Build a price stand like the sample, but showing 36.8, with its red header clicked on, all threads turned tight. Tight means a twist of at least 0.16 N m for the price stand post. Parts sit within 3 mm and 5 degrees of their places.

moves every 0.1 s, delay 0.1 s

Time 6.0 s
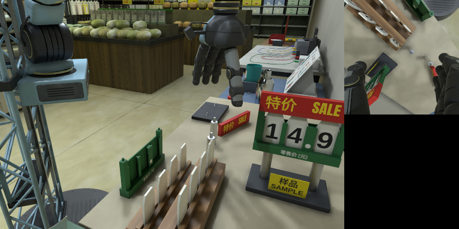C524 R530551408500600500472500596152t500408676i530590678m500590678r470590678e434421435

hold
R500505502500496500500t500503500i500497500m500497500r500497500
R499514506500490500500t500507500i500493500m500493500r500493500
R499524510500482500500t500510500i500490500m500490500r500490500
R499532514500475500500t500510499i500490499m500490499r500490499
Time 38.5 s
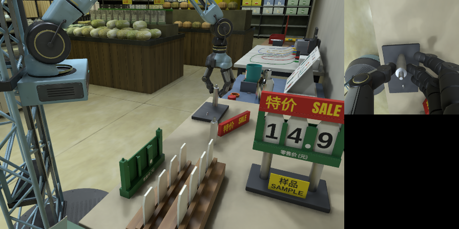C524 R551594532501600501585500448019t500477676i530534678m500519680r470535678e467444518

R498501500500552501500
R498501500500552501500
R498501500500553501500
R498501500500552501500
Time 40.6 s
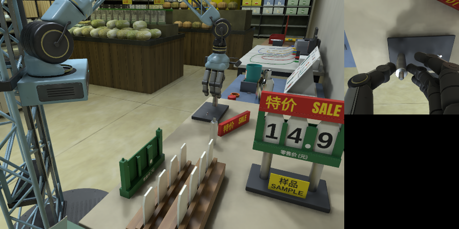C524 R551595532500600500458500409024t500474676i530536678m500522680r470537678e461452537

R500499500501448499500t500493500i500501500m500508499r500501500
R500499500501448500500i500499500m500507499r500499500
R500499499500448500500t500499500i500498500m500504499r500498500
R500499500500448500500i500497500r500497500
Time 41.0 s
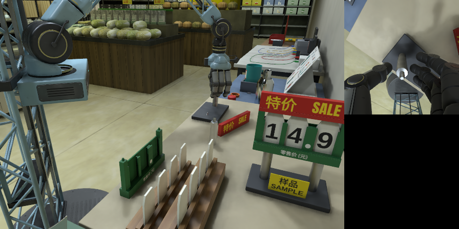C524 R551594532500600500530500405040t500466676i530539678m500530679r470540678e465447527

R500500500501448500500i500497500r500497500
R500500499501448500500i500497500r500497500
R500499499501447500500i500497500r500497500
R499499500500447500500i500497500r500496500
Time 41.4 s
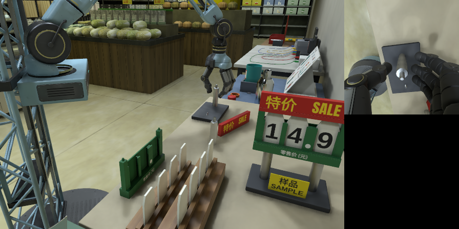C524 R551595532500600500587500450042t500466676i530536678m500532678r470537678e468444517

R500500500500448500500i500497500
R501500500500448500500i500497500r500497500
R501500500501448500500
R500500499501448500500
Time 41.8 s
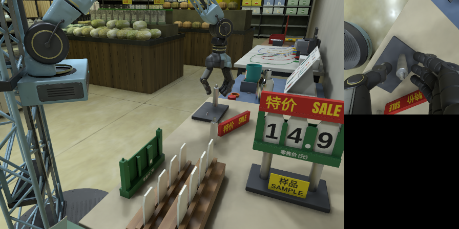C524 R551594532500600500597500523042t500466676i530533678m500532678r470533678e471443508

R500500499500448500500r500499500
R500499500500448500500
R500499500500447500500
R500500499500447500500
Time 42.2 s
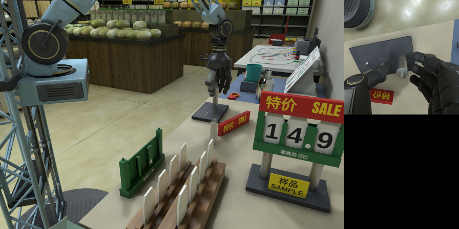C524 R551594532500600500556500583042t500466676i530532678m500532678r470532678e475443498

R500500499500448500500
R500500500500448501500
R500500500500448501500
R500500500501448500500
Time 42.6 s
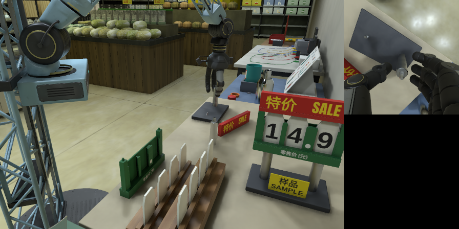C524 R551594532500600500484500599042t500466676i530532678m500532678r470532678e478444488

R500500500501448500500e508506479
R500500500500448500500
R500501500500448500500
R500500500500447500500
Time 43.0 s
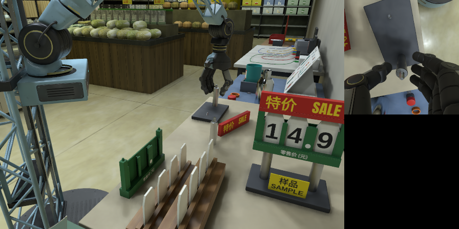C524 R551594532500600500421500561042t500466676i530532678m500532678r470532678e482447479

R501499499500447500500
R500500500500448500500
R500501500500449500500
R500500500500451500500
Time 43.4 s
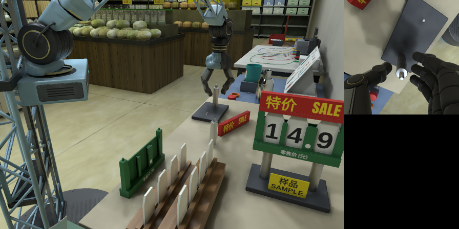C524 R551594532500600500400500491042t500466676i530532678m500532678r470532678e485451470

R500500500500466501500
hold
R500500501500497500500
hold
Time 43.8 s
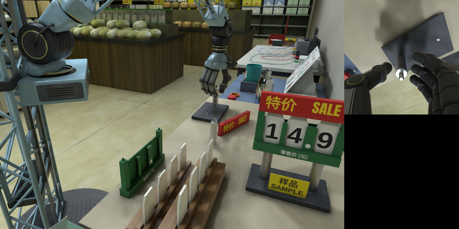C524 R551594531499600500416499445042t500466676i530532678m500532678r470532678e488454464

Rt500507500m500495500
Rt500511500m500491502
Rm500491501
Rm500490500
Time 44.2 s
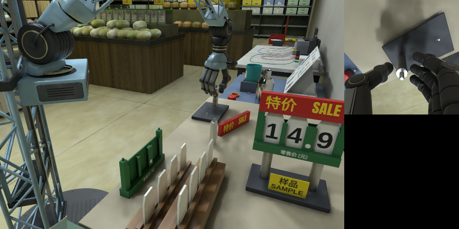C524 R551594532500600500417500445033t500471676i530532678m500528679r470532678e488454464

Rm500490499
Rm500490499
Rt500502500m500487497
R500500500t500504500m500485496
Rt500505499m500483494
Rt500507498
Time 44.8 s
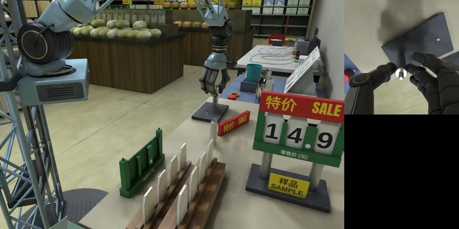C524 R550594531500600499416500445020t500476677i530532678m500519680r470532678e488454464

Rt500508497m500483494
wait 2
R501500500501510500500
R500500501501521500500
R500500501500535500500
R500500501500545500500
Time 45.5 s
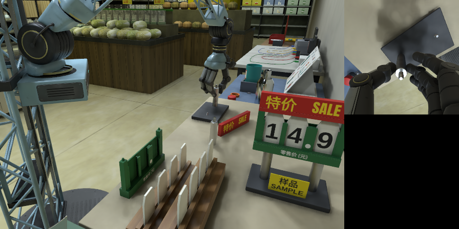C524 R550594532500600500410500457019t500476676i530532678m500519680r470532678e487453465

R500500501500551500500
R500500501500552500500
R500500501500553500500t500501499m500495498
R500501501500553500500t500503499m500492496
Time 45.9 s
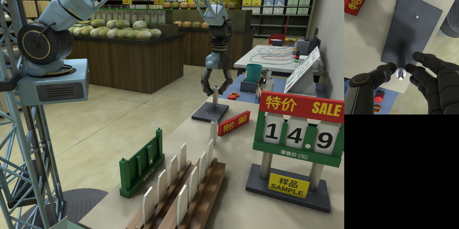C524 R550594532499600501403499523019t500476676i530532678m500519680r470532678e484449473

R501501500500553500500t500505498m500490495
R501500500499552500500t500507498m500487495
R500500500499552500500t500509498m500484494
R500500500500553500500t500510498
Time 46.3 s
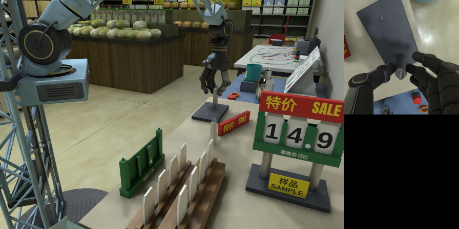C524 R550594532499600501444499583020t500475676i530532678m500519679r470532678e480446483

R500500500500553500500
R500500500500552500500
R499500500499552500500
R499500499500553500500
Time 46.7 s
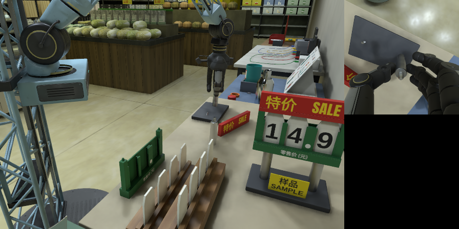C524 R551594532500600501516499599019t500476676i530532678m500519679r470532678e477444492

R499500500500554500500
R499500500500554500500
R499501500500553501500
R498501500500553501500
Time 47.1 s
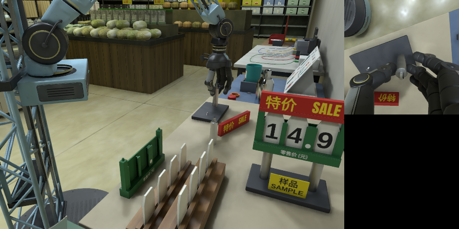C524 R551594532501600501580499560019t500477676i530532678m500519679r470532678e473443502

R498501500499552501500
R498501500499552501500
R498501500500552500500
R498501500500553500500t500500499m500492498
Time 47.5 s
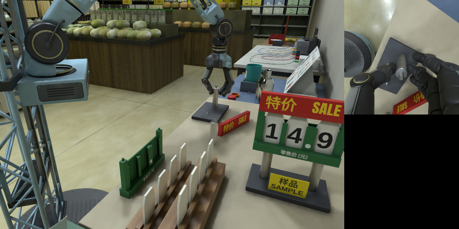C524 R551594532500600501599500490019t500477676i530532678m500520679r470532678e470444512

R498501501499553501500m500487497
R498501501499552501500t500500498m500485495
R497501501500552501500t500502497m500484494e490508528
R497502501500552501500t500504498m500483494
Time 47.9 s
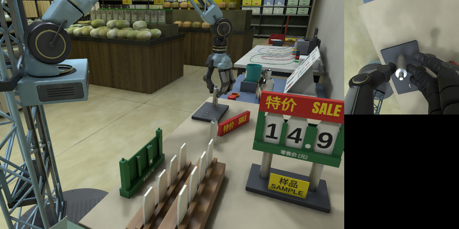C524 R551594532501600500566500425021t500475676i530532678m500519680r470532678e466445522

R497502502500552501500t500506498
R497501502499552501500
R497501502500552501500
R498502502500551501500t500503501m500493498
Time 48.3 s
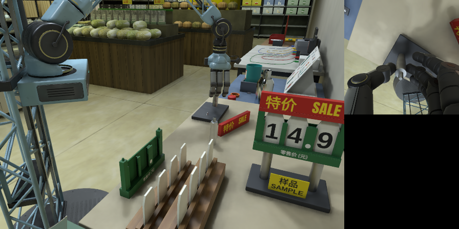C524 R551594531501600500497500400020t500476675i530532678m500519679r470532678e463449532

R498502502500550501500t500504502m500490496
R498502502499550501500t500506502m500486495
R499502502499549501500t500507501m500483493
R499501501500534500500t500508499
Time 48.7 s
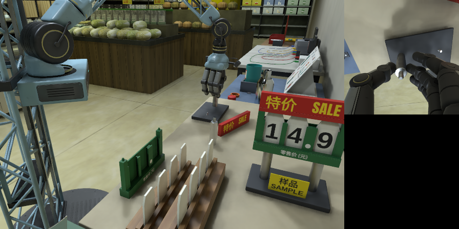C524 R551594532500600500431500427020t500476677i530532678m500519679r470532678e460454541

R500502501500515500500t500509496
hold
hold
R500501500500496500500t500501498m500496499
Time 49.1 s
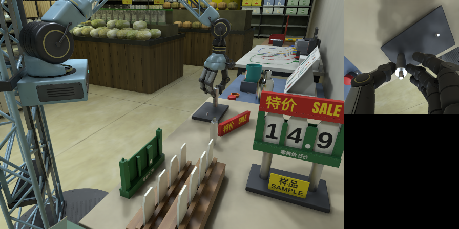C524 R550594532500600500412500452019t500476678i530532678m500519679r470532678e458456546

R500501500500491500500t500500499m500498500
R500501500500475500500t500500501m500499500
R500501500500460500500t500500501i500501500m500500499r500501500
R500500500501451500500t500500501i500502500m500500499r500502500
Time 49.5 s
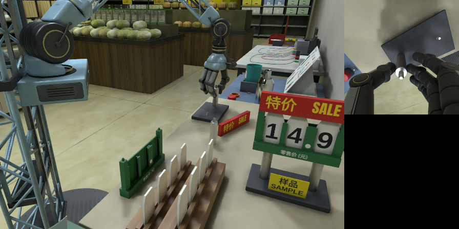C524 R550595532500600500417500444021t500475677i530532678m500520679r470532678e459455544

R500500499501450500500t500499500m500500499
R500499500501449499500t500497500i500503500m500501500r500503500
R500499500500449499500t500494499i500506500m500506500r500506500e506490480
R500499500500448500500t500492499m500510499
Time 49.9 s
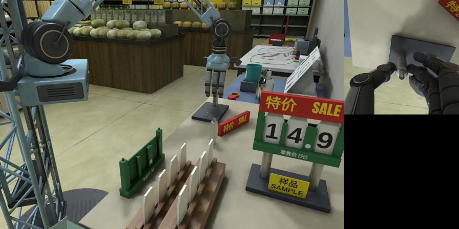C524 R550595532500600500479500402025t500474678i530534678m500522679r470534678e462450534

R500500500500448500500t500495499i500502500m500508499r500502500
R500500499501448500500t500497499m500503500r500499500
R500499499501448500500t500500499i500498500r500498500
R499500500500448500500i500497500m500499500r500497500
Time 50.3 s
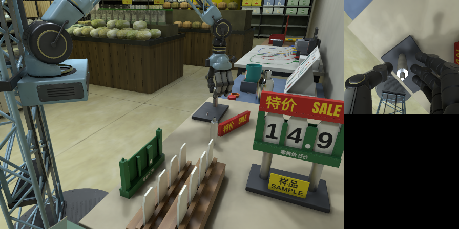C524 R551595532500600500551500414040t500468677i530538678m500531678r470538678e465446525

R500500500500448500500i500497500r500497500
R500499500501448500500i500497500r500497500
R500499499501447500500i500497500r500497500
R500500499501446500500i500497500r500497500
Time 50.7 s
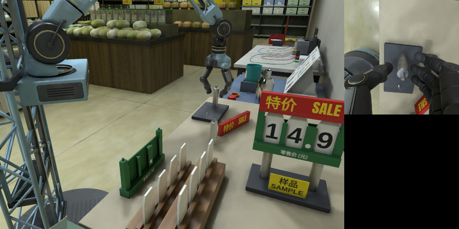C524 R550595532500600500596500471038t500468676i530535678m500530678r470535678e469444515

R500500500500446500500i500497500r500497500
R500500500500446500500i500497500r500497500
R500500500500455500500
R500500500501475500500
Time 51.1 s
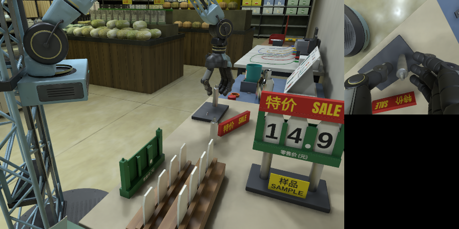C524 R550595532500600500589500546038t500468676i530531678m500530678r470531678e472443505

Ri500499500
R500500500
hold
R500500499500501500500t500504500i500497500m500496500r500496500
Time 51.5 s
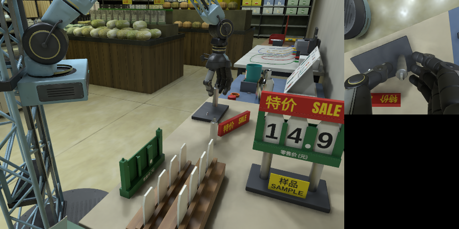C524 R550595532500600501576499565038t500468676i530530678m500530678r470530678e474443501

R501500499500502500500t500506500i500495500m500494500r500494500
R501499499500503500500i500495500m500494500r500494500
R501499499500503500500t500506500i500495500m500494500r500494500
R501500499500504500500t500505500i500495500m500494500r500494500
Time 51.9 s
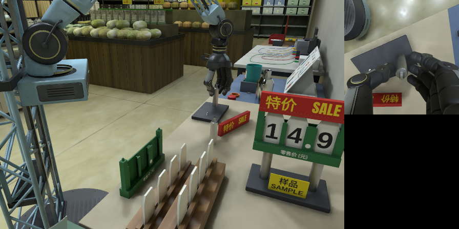C524 R551595532500600501578499563028t500473676i530525678m500524678r470524678e474443502

R500500500500507500500t500505500i500495500m500494500r500494500
R500500500500510500500t500501500i500495500m500499500r500494500
R499500500500513500500i500495500r500494500
R498500499500516500500i500495500r500494500
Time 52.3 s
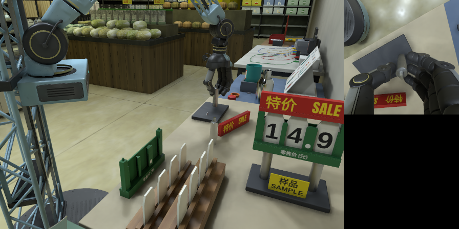C524 R551595532500600501583499555022t500476676i530520678m500521679r470518678e473443503

R498500499500518500500i500495500m500499499r500494500
R498500500500519500500i500495500r500494500
R498500500499520500500i500494500r500494500
R498500500499520500500i500494500
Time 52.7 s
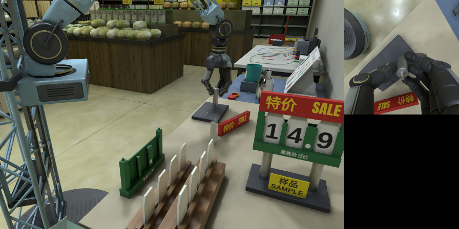C524 R550595532500600501595499530024t500476676i530513678m500523679r470510679e472443506

R497500500500519500500i500494499
R498500500500519500500t500510497i500496498m500493498r500495498
R498500500500519500500t500521491i500492495m500486495r500490494
R499500500500520500500t500529485i500488493m500480493r500486492
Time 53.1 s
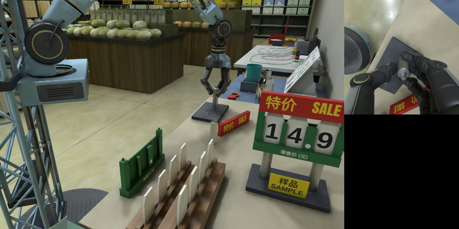C524 R550595532501600501600499503021t500480675i530507677m500525679r470505677e470443510

R499500500500520500500t500525487i500491495
R501499500500520500500t500523489i500494498m500477492r500494498
R501499501500519500500t500521490i500498500m500475492
R502499500500519500500
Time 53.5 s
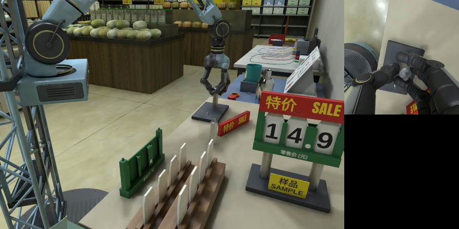C524 R549595532501600501597499475018t500485673i530496671m500527679r470493671e468443513

R502499500500520501500t500521490i500499500m500474491r500499500
R502499501500518501500r500499500
R502499500500513500500
R502499500500509500500
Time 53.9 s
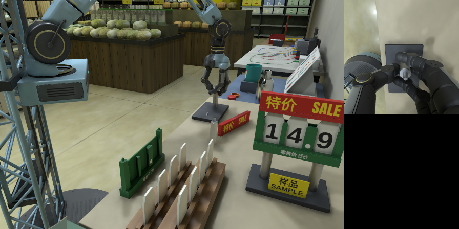C524 R549595532501600500588500452018t500486674i530495672m500527679r470492671e467444517

R500500500500497500500
Ri500499500m500472491r500499500
hold
hold
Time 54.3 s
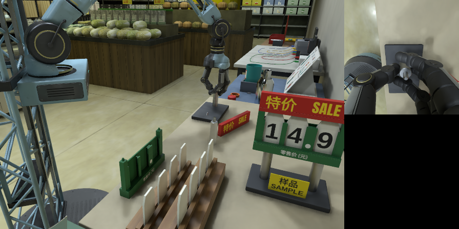C524 R549595532501600500588499453018t500486673i530495672m500527680r470491671e467444517

hold
R501499500t500512495m500484496
Rt500501500m500498500
R501498500t500499500i500501500m500501500r500501500
hold
R500497500t500500499i500502500r500502500
